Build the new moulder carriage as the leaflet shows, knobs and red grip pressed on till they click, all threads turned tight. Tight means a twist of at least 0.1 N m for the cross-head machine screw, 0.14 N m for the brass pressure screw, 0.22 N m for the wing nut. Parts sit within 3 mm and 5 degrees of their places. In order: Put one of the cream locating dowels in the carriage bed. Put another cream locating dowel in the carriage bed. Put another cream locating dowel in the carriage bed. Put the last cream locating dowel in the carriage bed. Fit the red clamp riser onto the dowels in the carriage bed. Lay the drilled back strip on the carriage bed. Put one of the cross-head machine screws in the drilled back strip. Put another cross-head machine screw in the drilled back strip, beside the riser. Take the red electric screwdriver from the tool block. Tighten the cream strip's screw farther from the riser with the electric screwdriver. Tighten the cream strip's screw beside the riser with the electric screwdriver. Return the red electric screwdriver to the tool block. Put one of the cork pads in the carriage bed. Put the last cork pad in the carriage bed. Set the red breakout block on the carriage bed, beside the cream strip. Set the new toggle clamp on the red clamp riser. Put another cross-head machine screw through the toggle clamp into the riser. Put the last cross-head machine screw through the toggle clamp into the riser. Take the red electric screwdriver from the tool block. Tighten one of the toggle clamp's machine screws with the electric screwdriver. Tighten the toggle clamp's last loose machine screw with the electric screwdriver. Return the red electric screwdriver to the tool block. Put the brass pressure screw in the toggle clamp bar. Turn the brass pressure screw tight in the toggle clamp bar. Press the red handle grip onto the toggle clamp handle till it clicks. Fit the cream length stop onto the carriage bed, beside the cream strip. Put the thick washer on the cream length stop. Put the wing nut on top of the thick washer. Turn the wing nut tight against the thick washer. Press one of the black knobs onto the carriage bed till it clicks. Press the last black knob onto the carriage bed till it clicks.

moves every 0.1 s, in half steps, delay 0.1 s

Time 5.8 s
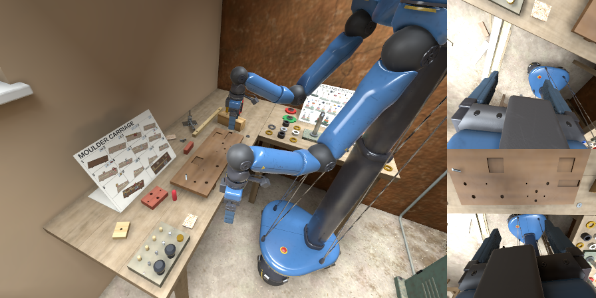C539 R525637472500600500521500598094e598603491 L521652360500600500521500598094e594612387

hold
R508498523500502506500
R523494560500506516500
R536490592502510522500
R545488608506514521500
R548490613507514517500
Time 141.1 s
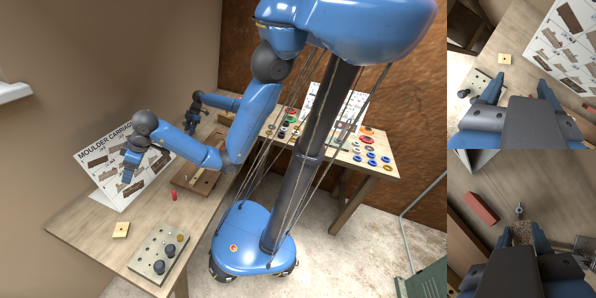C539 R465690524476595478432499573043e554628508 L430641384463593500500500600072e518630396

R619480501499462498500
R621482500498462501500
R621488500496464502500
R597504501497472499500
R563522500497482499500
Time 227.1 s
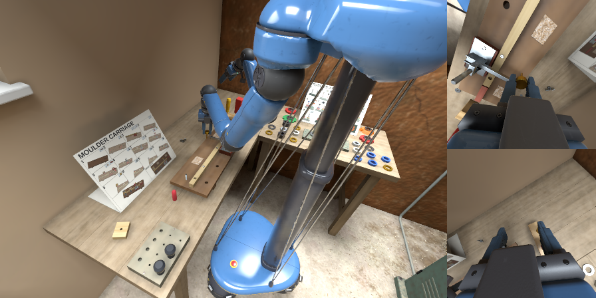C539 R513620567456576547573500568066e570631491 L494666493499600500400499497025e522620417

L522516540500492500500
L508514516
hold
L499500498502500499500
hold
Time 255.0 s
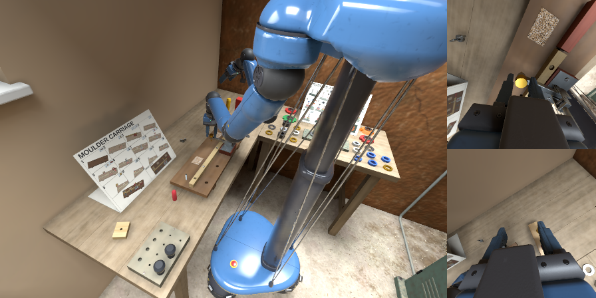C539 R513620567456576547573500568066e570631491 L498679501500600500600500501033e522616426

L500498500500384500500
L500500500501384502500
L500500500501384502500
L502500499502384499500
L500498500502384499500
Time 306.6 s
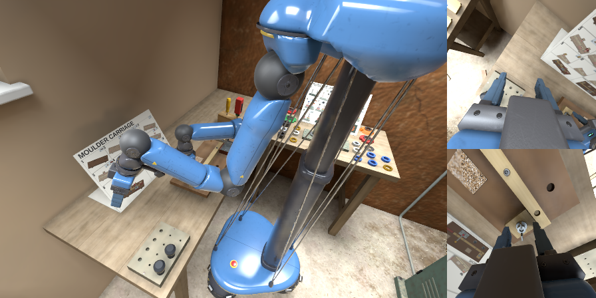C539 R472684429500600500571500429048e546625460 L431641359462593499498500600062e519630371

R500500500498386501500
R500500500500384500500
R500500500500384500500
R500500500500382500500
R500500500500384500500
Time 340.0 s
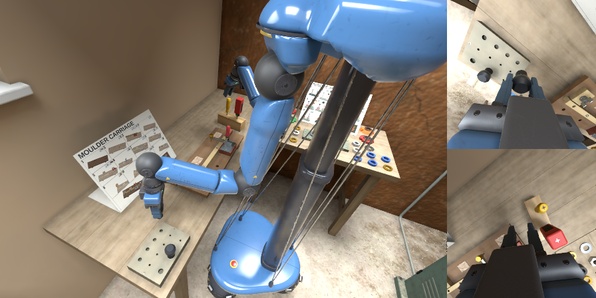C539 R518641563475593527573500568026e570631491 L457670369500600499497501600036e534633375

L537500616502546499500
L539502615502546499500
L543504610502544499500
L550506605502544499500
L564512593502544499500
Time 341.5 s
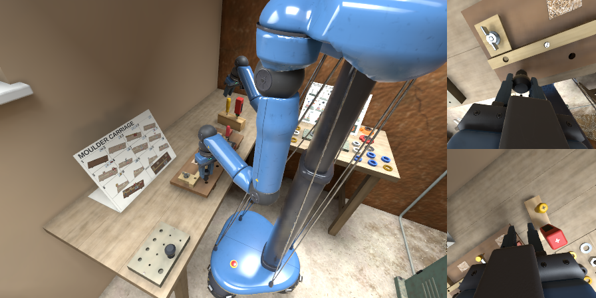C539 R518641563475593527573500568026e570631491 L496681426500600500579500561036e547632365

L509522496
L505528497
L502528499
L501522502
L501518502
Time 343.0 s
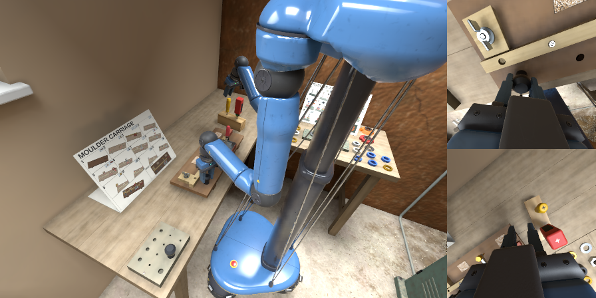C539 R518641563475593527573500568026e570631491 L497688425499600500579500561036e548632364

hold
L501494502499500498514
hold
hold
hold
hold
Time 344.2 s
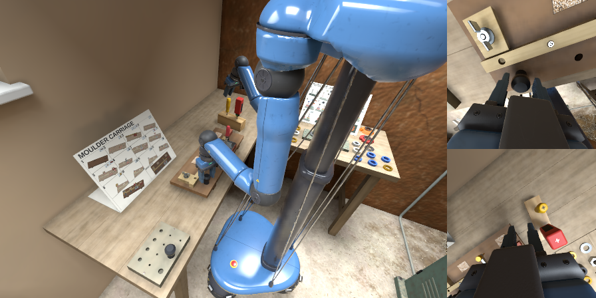C539 R518641563475593527573500568026e570631491 L497686426500600500579500561050e547632364

L471452463500478500500
L441486431500460500500
L426500414500450500500
L424502410500446500500
L424504410498446501500
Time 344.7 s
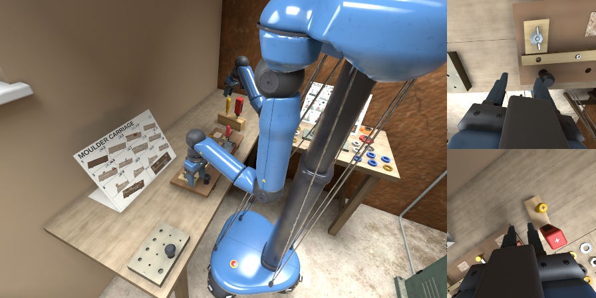C539 R518641563475593527573500568026e570631491 L484678411500600501557499582056e550632367

L428504408498448501500
L441502404498448501500
L457502399497446499500
L473500395498446501500
L486502391496446502500
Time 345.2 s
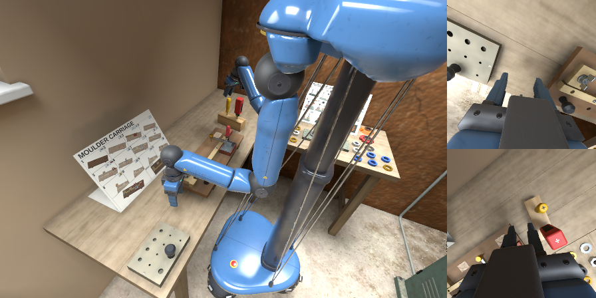C539 R518641563475593527573500568026e570631491 L468678385501600501510499600056e546632374

L501502386497446499500
L511502383497446499500
L514502384498446501500
L516502387498448501500
L514502402497456499500
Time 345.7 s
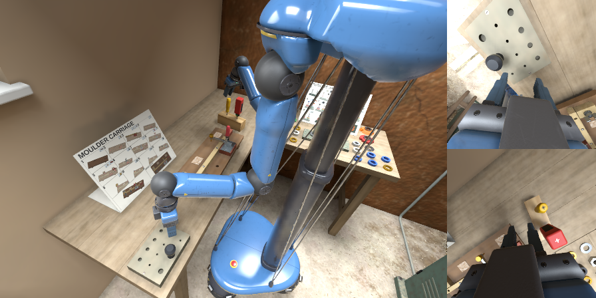C539 R518641563475593527573500568026e570631491 L469678353500600501459499591056e544632377

L509502424497466499500
L506502457497480499500
L502500486
hold
hold
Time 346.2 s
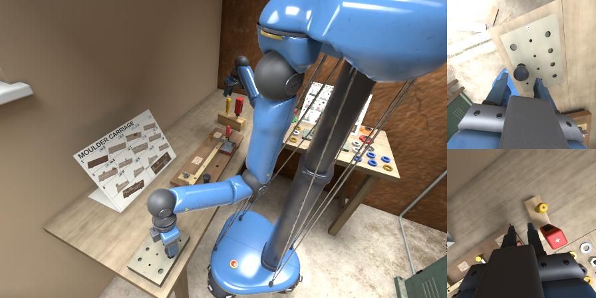C539 R518641563475593527573500568026e570631491 L471679340500600500441500581056e540633376

L502522499
L501544497
L501552497
L501546497
L502526499
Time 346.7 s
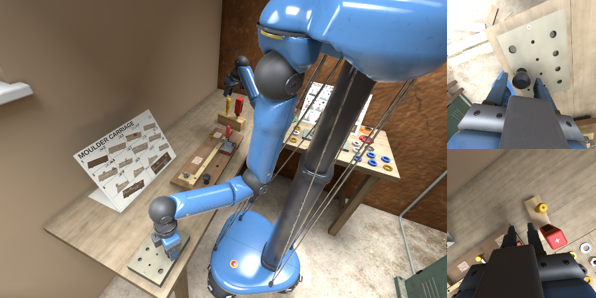C539 R518641563475593527573500568026e570631491 L471688339500600500441500581056e541633376

hold
hold
L500500500498500501460
L500500500498500501460
L500500500500500500460
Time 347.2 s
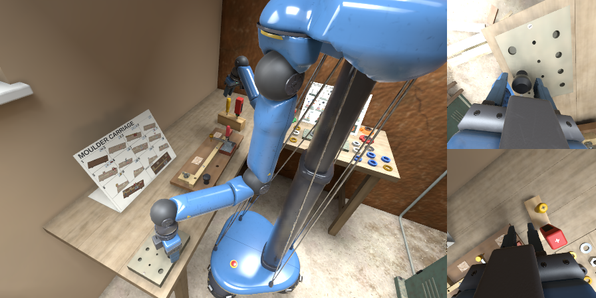C539 R518641563475593527573500568026e570631491 L471690339500600499441501581056e542633377

hold
L500498500500500500460
L500498500500500500463
hold
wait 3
L500480500
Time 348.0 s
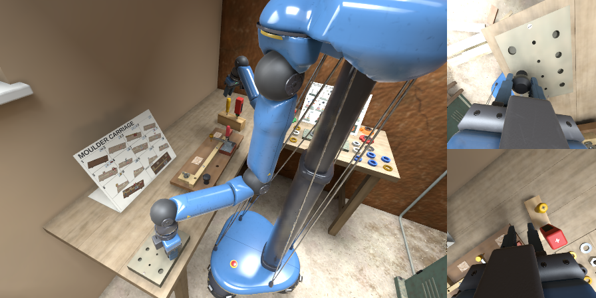C539 R518641563475593527573500568026e570631491 L471690339500600499441500581036e542633377

L499460507500502500500
L493458544500516500500
L486466585500532500500
L483468609500542500500
L480466617502544499500
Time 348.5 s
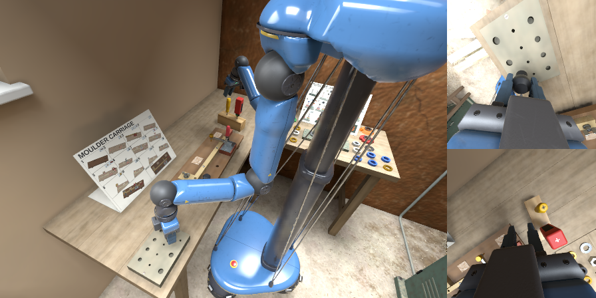C539 R518641563475593527573500568026e570631491 L469681352500600499455501590036e544633377

L478466618503544501500
L478466618503546501500
L481466619502546499500
L483466618502546499500
L487470618504546498500
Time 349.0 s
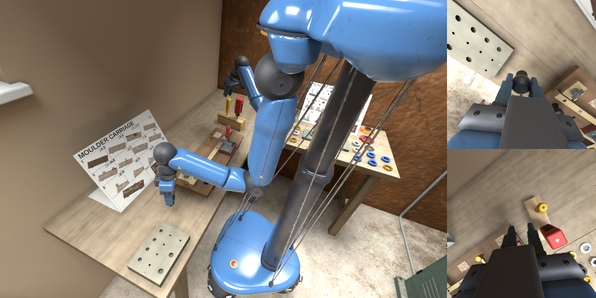C539 R518641563475593527573500568026e570631491 L463671385499600498497502600036e541633375

L499476614504546498500
L517484607503546501500
L537494602504546503500
L558506594503546501500
L577516587499546498500
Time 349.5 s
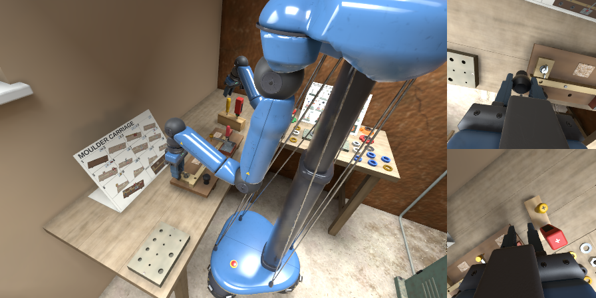C539 R518641563475593527573500568026e570631491 L468667415498600500540501592036e535633377

L587520586499546498500
L587522586501546497500
L589522585503548496500
L589522585501546497500
L589522585502546499500
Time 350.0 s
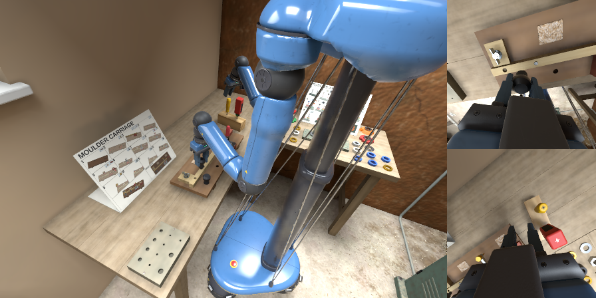C539 R518641563475593527573500568026e570631491 L492673439499600499576501565036e538633376

L586524583502544499500
L567532563501534497500
L542536540501522497500
L520522519502512499500
hold
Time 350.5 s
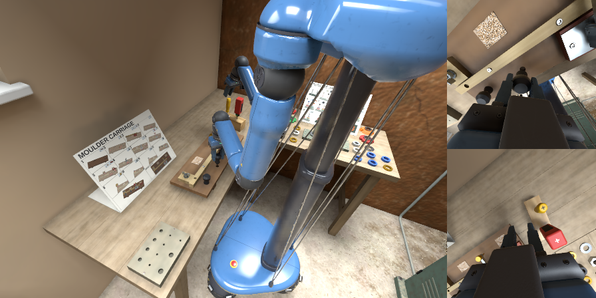C539 R518641563475593527573500568026e570631491 L509681455500600499592501539036e536632381

L500502500
hold
hold
L497508499
L496518497
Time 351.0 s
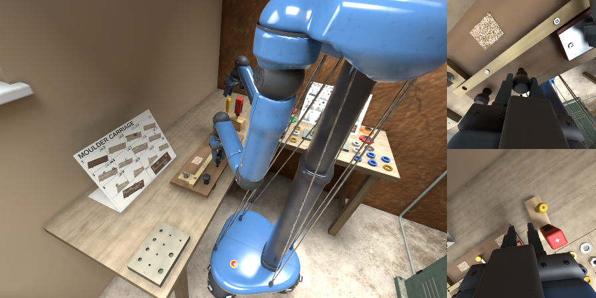C539 R518641563475593527573500568026e570631491 L509681456500600500593500538036e536632381

L499526498
L500528500
L500524500
L500518500
L500516500
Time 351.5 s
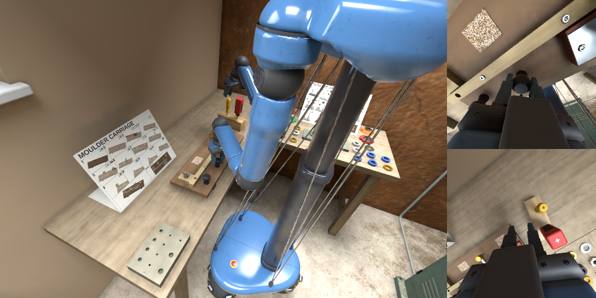C539 R518641563475593527573500568026e570631491 L509688455500600500593500538036e536633381

L500520500
L500520500
hold
L500514500
L500506500
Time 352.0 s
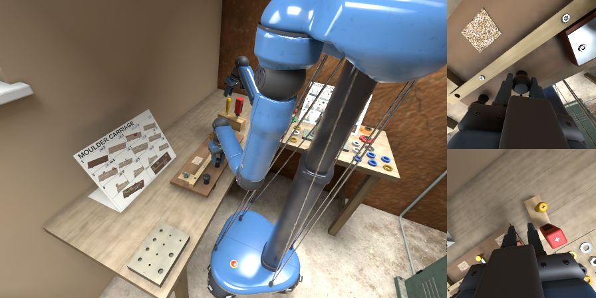C539 R518641562474593527573500568026e570630491 L509688455499600500593501538036e536632381

L500500500
L500494500
L500492500
hold
hold
L500492500501500497514
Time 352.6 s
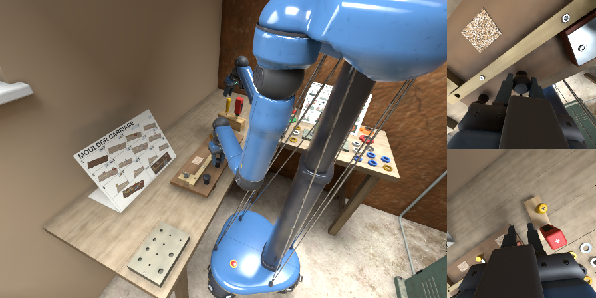C539 R518641563475593527573500568026e569631491 L509688455499600500593501538036e536633380

hold
hold
hold
hold
hold
hold
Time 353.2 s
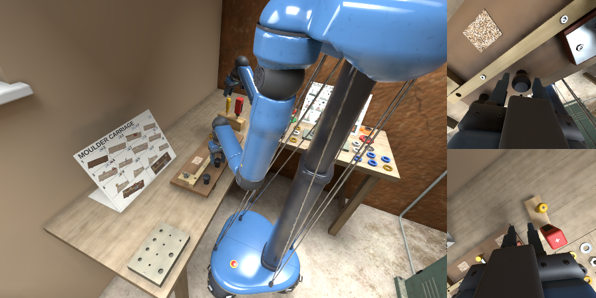C539 R518641563475593527573500568026e570630491 L509687455500600500593500538050e536632380

hold
L500464500
L502424495501500502500
L510404475512500505500
L517402454520500508500
L518410451520500508500
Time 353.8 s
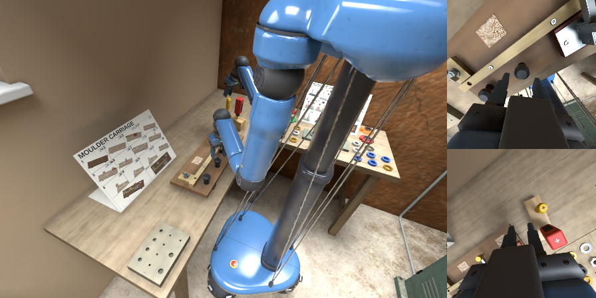C539 R518641563475593527573500568026e570631491 L510673453498600504593500538050e537633378

L515426459516500505500
L508458476510500502500
hold
hold
hold
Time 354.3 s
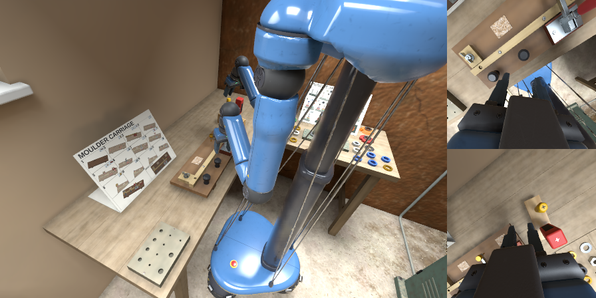C539 R518641562475593527573500568026e570631491 L513658445494598517593499538050e541632367

L502498499
hold
hold
hold
hold
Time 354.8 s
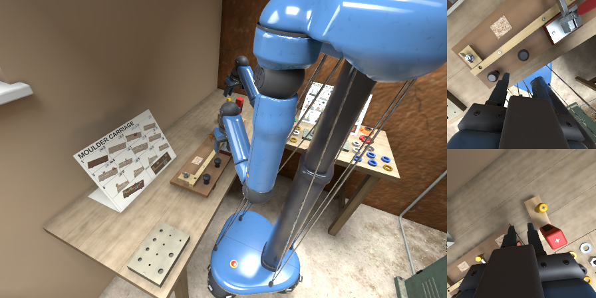C539 R518641563475593527573500568026e570631491 L513657445494598517593499538050e541632367

L498500501
hold
hold
hold
hold
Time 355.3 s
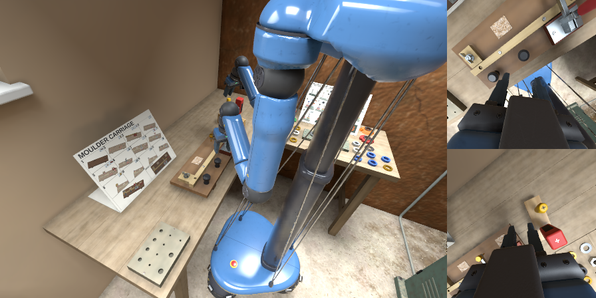C539 R518641563475593527573500568026e570631491 L513658445494598516593499538050e541632367

hold
hold
hold
hold
hold
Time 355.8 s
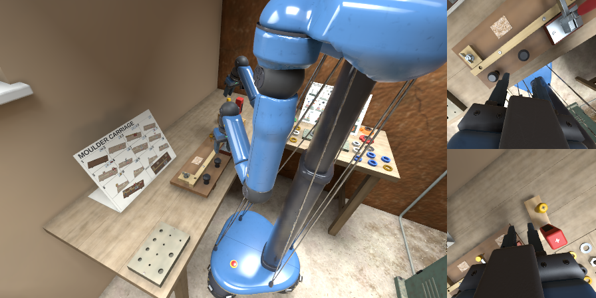C539 R518641563475593527573500568026e570631491 L513658445494598517593499538050e541632367

done
